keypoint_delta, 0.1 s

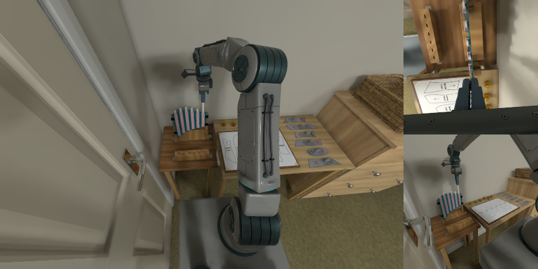R 7 497 641, 1 100 0, -8 0 100, 2. Camera 783, 0 78 63, 100 0 0

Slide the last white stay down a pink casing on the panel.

R500546500499499505500499496
